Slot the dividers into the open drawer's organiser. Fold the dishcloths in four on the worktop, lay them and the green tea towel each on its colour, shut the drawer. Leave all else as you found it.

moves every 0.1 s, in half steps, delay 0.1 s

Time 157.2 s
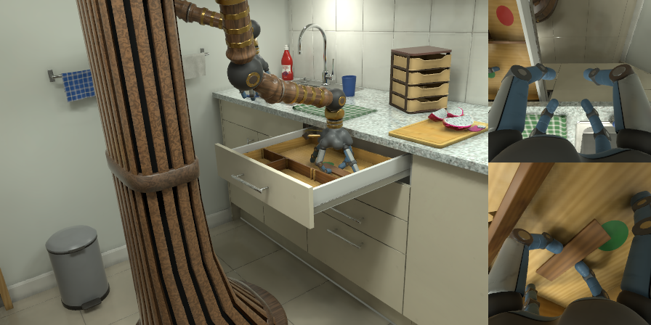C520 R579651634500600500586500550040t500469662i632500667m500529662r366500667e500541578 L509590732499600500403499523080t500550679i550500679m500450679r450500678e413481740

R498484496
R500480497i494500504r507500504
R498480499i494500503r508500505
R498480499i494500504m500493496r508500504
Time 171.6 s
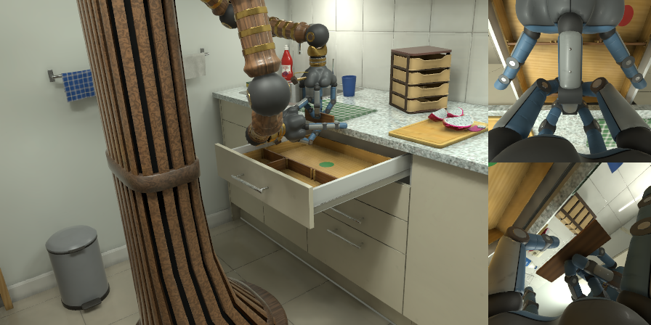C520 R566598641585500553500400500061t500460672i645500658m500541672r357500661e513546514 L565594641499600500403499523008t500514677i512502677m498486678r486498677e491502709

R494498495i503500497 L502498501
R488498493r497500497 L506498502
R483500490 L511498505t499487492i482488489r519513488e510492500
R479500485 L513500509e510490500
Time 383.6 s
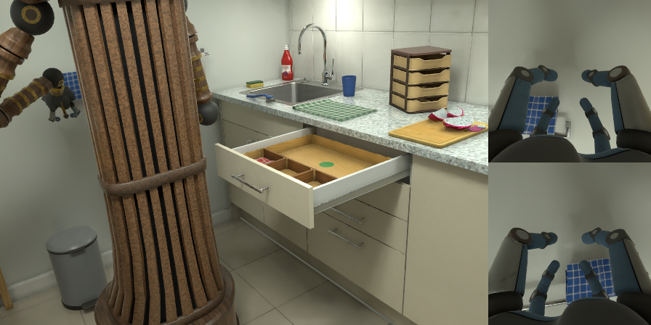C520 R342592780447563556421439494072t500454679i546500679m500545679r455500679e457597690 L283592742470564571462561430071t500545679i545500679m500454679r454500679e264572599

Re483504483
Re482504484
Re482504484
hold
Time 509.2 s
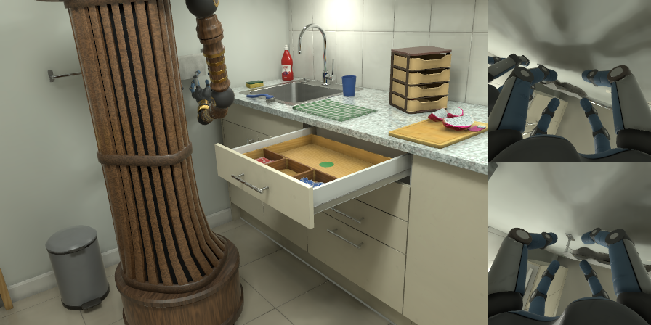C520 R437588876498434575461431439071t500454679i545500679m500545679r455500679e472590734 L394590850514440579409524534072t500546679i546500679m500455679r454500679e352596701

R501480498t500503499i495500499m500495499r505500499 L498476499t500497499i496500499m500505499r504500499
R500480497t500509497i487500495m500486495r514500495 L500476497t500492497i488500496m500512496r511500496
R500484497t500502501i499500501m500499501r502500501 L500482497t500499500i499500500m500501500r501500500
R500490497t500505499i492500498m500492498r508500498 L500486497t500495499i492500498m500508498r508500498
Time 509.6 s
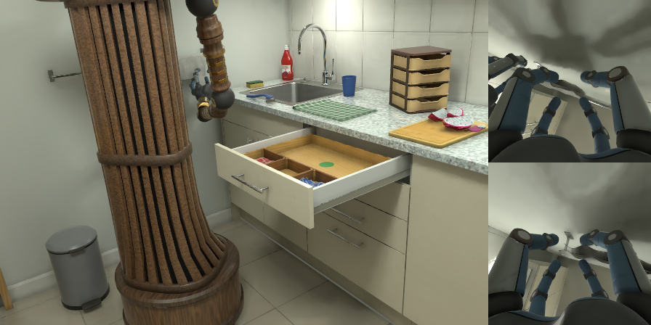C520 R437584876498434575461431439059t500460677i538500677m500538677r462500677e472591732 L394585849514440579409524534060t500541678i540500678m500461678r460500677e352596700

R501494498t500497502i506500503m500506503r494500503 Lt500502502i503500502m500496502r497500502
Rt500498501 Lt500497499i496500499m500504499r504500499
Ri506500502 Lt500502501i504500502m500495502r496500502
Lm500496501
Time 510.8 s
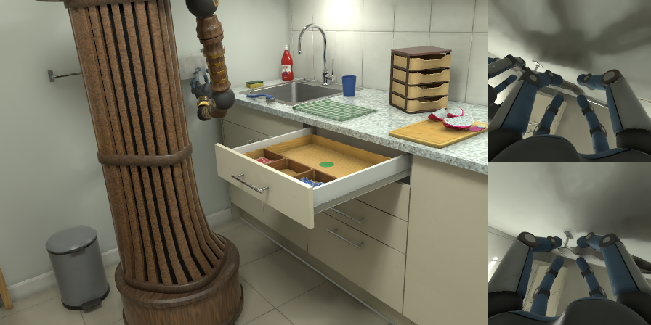C520 R437583876498434575461431439046t500467679i532500679m500532679r468500679e472591732 L394583849514440579409524534045t500533678i531500679m500468679r467500679e352595699

Rt500504500i495500500m500495500r505500500 Lt500496500i495500500m500505500r504500500
Rt500504500i495500500m500494500r506500500 Lt500496500i495500500m500505500r504500500
Rt500504501i495500500m500494500r506500500 Lt500496500i495500500m500505500r504500500
Rt500504501i494500500m500494500r506500500 Lt500496500i495500500m500505500r504500500
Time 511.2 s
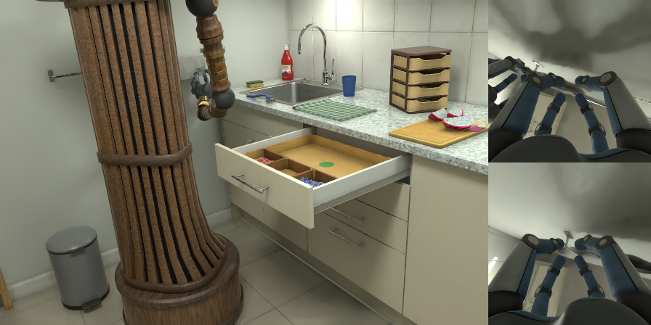C520 R437583876498434575461431439035t500472679i526500679m500526679r474500679e472591732 L394583849514440579409524534034t500528678i526500679m500474679r471500679e352595699

Rt500505500i494500500m500494500r506500500 Lt500496500i494500500m500505500r505500500
Rt500506500i494500500m500494500r506500500 Lt500496500i494500500m500506500r505500500
Rt500506499i494500499m500494499r506500499 Lt500496500i494500499m500506499r505500500
Rt500506499i494500499m500493499r506500499 Lt500496500i494500499m500506499r505500500
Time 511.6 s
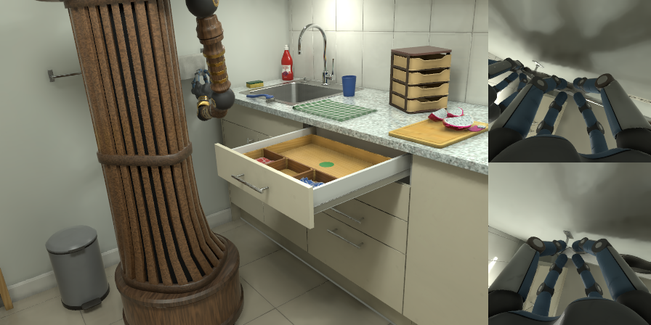C520 R437583876498434575461431439020t500479679i519500679m500518680r482500680e472591732 L394583849514440579409524534021t500522679i518500679m500481679r477500679e352595699

Rt500506500i494500500m500494500r506500500 Lt500496500i494500500m500505500r505500500
Ri495500500m500495500r505500500 Lt500496500i495500500m500505500r505500500
Rt500505500i495500500m500494500r506500500 Lt500496500i495500500m500505500r505500500
Rt500506499i493500499m500493499r507499499 Lt500496500i494500499m501506499r506500499
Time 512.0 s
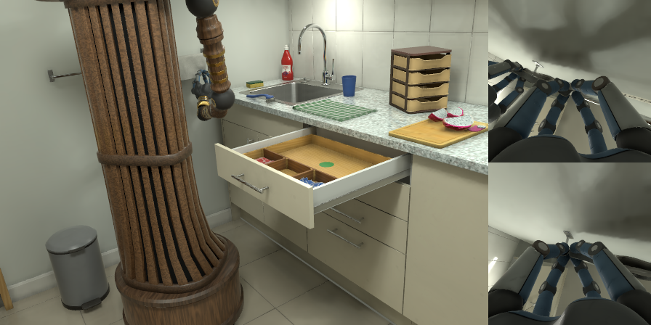C520 R437583876498434575461431439009t500485679i514500680m500513680r487501680e472591732 L394583849514440579409524534012t500518679i513500679m499486679r482500679e352595699

Rt500507499i492500498m501491500r509499500 Lt500495500i493499499m501507499r506500499
Rt500503499i496501498m501490499r509499500 Lt500495500i491499501m502508500r505500500
Rt500510495i486501493m501484493r514499492 Lt500495500i491499500m502509500r505499500
Rt500522487i468501480m500467479r532499478 Lt500494499i495499496m502511498r507500499
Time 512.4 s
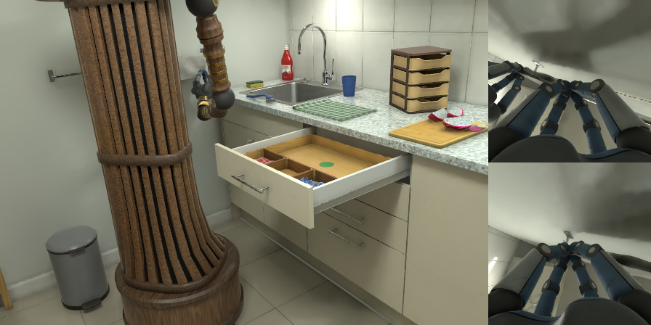C520 R437583876498434575461431439006t500486681i514499682m500511684r488501684e472591732 L394583849514440579409524534006t500513680i511501684m498487683r487500680e352595699

Rt500532478i455501465m500454463r546499461 Lt500492498r509500500
Rt500534475i451500460m500450458r550499457 Lt500491498m502507497r510500500
Lt500490499r506500498
Lt500491499i490499497m501509496r509500496
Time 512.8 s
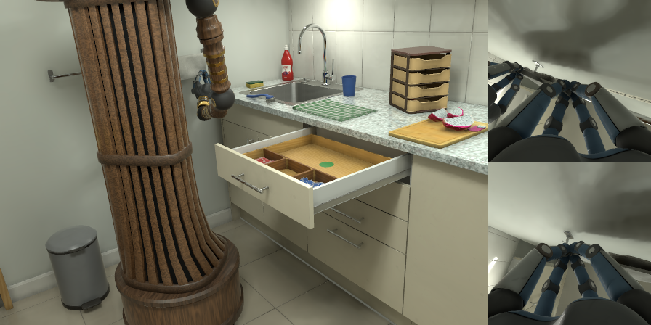C520 R437583876498434575461431439001t500488680i513500681m500508682r489501682e472591731 L394583849514440579409524534002t500510681i513501683m499489684r488500684e352595699

Lt500484489i470499487m501529484r528501485
Lt500474479i453499472m501547469r546502471
Lt500466471i443500457m501558455r556502457
Lt500465473i443499456
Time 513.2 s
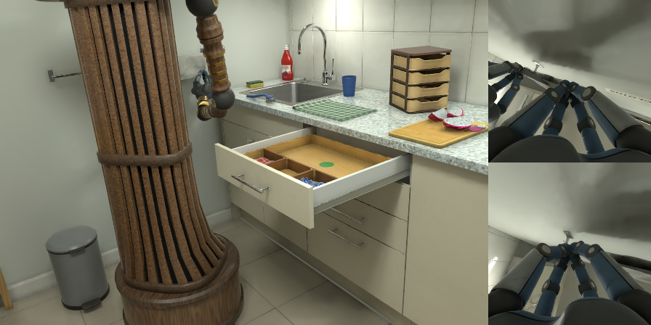C520 R437583876498434575461431439000t500488680i513499681m501508682r490501682e472591732 L394583849514440579409524534000t500508681i511501684m499489684r490499684e352595699

Lr555500457
Lt500465474
hold
hold
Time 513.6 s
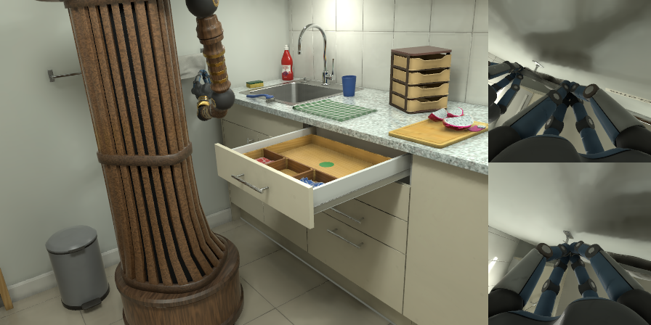C520 R437583876498434575461431439000t500488680i513499681m501508682r490501682e472591732 L394583849514440579409524534000t500508681i510501684m498490684r491500684e352595699

hold
hold
R502496494498500499500 L502496494
R504494491 L505494489
R509490482498500499500 L510490483498500499500e495498489
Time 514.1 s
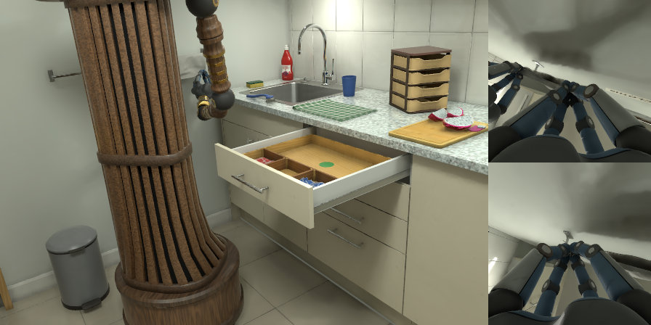C520 R437583875497435576460431439000t500488680i513499681m501508682r490501682e472592731 L394583849514440579409524534000t500508681i510501684m498490684r491500684e352595699

R512486474497500498500 L515486476495498496500e489496485
R515480469495500496500 L518482471495498496500e485494479
R516476467494498495500 L520476470495500496500e492494477
R515474469494498495500 L520474470495500496500e492494477
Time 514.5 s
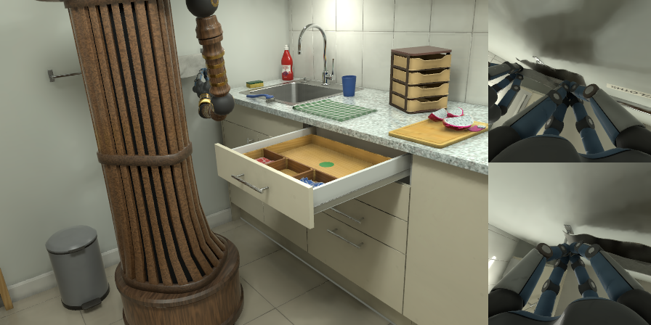C520 R440580870496438578459430442000t500488680i513499681m501508682r490501682e472595721 L397580844512442581409526532000t500508681i510501684m498490684r491500684e349594695

R515472469495500496500 L520472473494500495500e487494481
R513468472495500496500 L519470474494500495500e486494482
R513466475495500496500 L516468475495500496500e493492480
R513464475495500496500 L514462478495500496500e494492481
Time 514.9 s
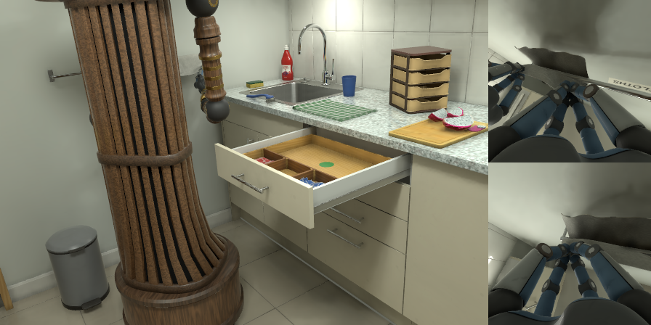C520 R443574864494442581457428445000t500488680i513499681m501508682r490501682e466598707 L401574839510446584410531531000t500508681i510501684m498490684r491500684e347593689

R512462477494500495500 L513460479494500495500e489494485
R510460480495500496500 L511460481495500496500e485496489
R507460483495500496500 L509460484495500496500e489496492
R508460486495500496500 L509460487495500496500e497496490
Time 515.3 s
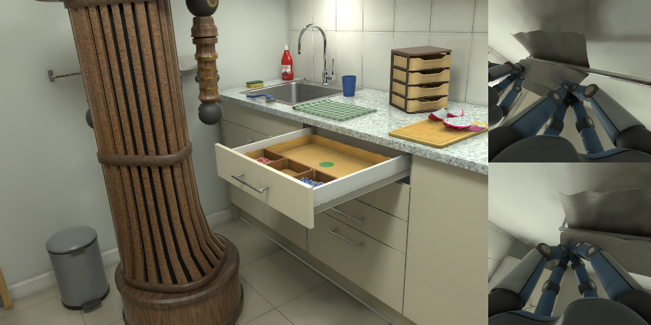C520 R445566860492446584455427448000t500488680i513499681m501508682r490501682e459599698 L404566835509450586411535529000t500508681i510501684m498490684r491500684e345591686

R505458486497500498500 L508458489495500496500e499496492
R505456489497500498500 L505458489497500498500e495498494
R505458489497500498500 L505458489497500498500e494498498
R503462490497500498500 L504462491497500498500e500500497
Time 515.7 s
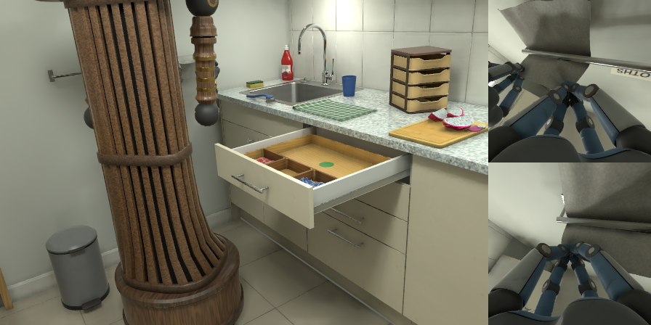C520 R447557858491449586454426451000t500488680i513500681m501508682r490501682e456599694 L406557833507453588412538528000t500508681i510501684m498490684r491500684e344590684

R500468493497500498500 L502468494497500498500e501500498
R501478496 L501478496
R501486498500500497500 L501484498
R498492499
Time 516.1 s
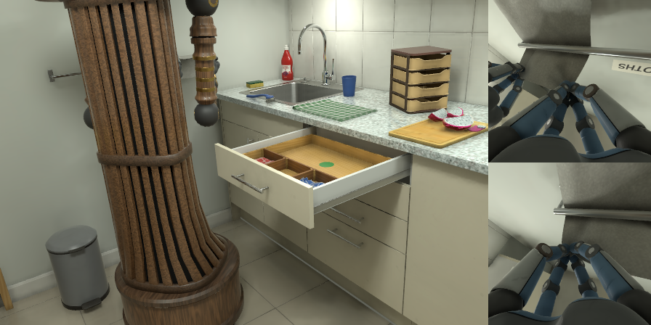C520 R447551857490451587452426453000t500488680i513500681m501508682r490501682e456599693 L406551832507455589412539527000t500508681i510501684m498490684r491500684e344590683

hold
hold
hold
L500498497498500499500
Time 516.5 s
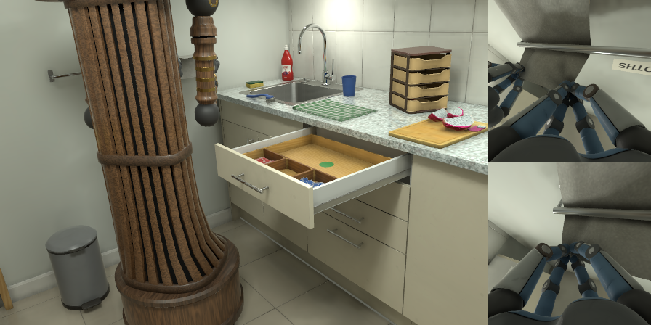C520 R447551857490451587452426453000t500488680i513500681m501508682r490501682e456599693 L406551832507454589412539527000t500508681i510501684m498490684r491500684e344590683

hold
hold
hold
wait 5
Le485504511
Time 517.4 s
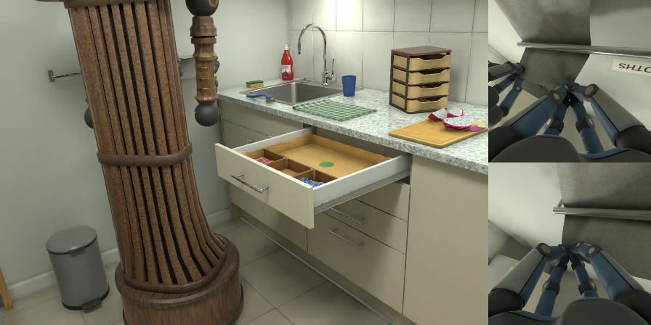C520 R447551857490451587452426453000t500488680i513500681m501508682r490501682e456599693 L406550832507455589412540527000t500508681i510501684m498490684r491500684e344590682

hold
hold
hold
hold
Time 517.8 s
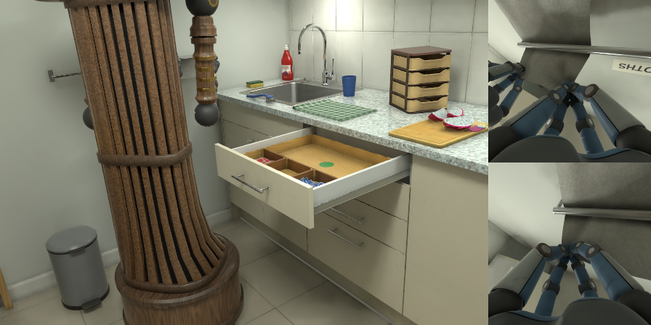C520 R447551857490451587452426453000t500488680i513500681m501508682r490501682e456599693 L406551832507455589412540527000t500508681i510501684m498490684r491500684e342590684

B499500500
B492497500
B478493500
B464488501
B453485501
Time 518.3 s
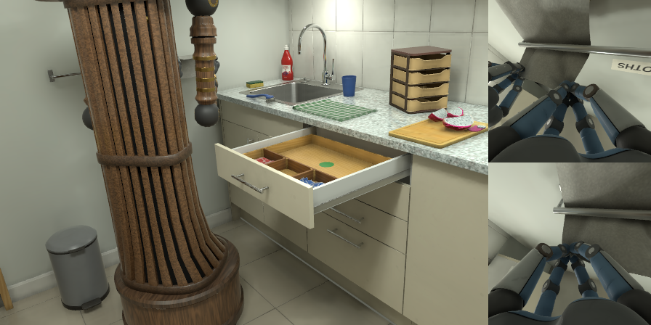C520 R447552855490451587452426453000t500488680i513500681m501508682r490501682e456599689 L406551830507456589412540526000t500508681i510501684m498490684r491500684e342590679

B448484501
B449484500
B457486500
L500504510 B469490500
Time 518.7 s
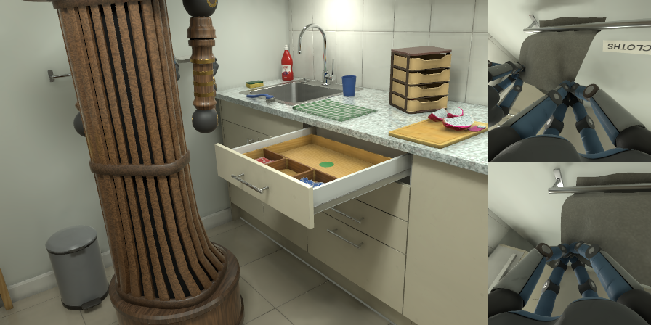C520 R447550829490450586452426452000t500488680i513500681m501508682r490501682e456599666 L406550804506455589412540527000t500508681i510501684m498490684r491500684e343590656

B484495501
B496498499
R498504509 B502499492
B502498483
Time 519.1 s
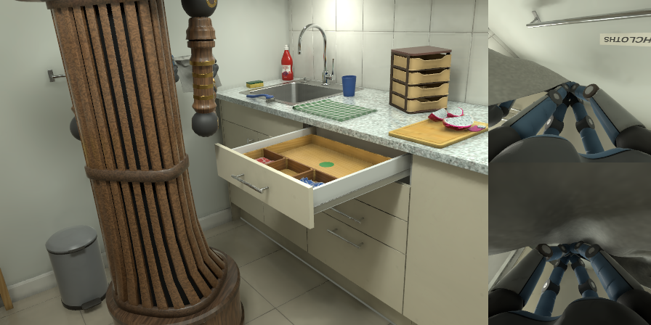C520 R447550820490451586452426452000t500488680i513500681m501508682r490501682e457599657 L407550795506455589412540527000t500508681i510501684m498490684r491500684e344590647

B502495475
B501493467
B502492459
B502491451
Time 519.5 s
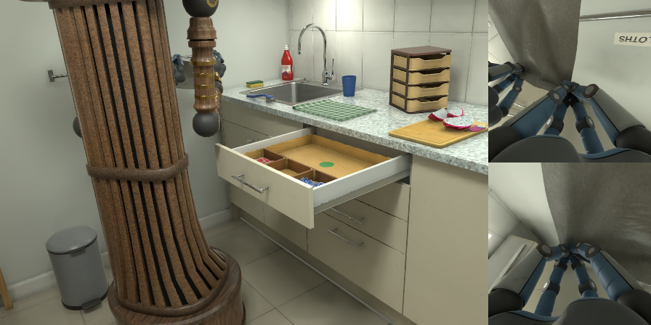C520 R461551818496451587449426456000t500488680i513499681m501508682r490501682e459599653 L419551796513455588414540533000t500508681i510501684m498490684r491500684e345590652

B503489444
B504488439
B505487434
B504486428
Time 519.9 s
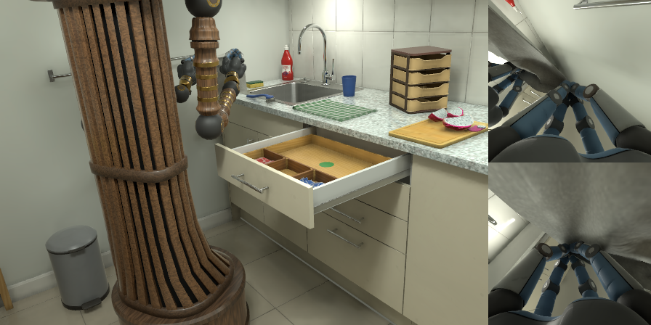C520 R492551806511451586442426465000t500488680i513499681m501508682r490501682e463599644 L447551791527455585421540546000t500508681i510501684m498490684r491500684e350590661

B504485424
B504485422
B505485420
B505485418
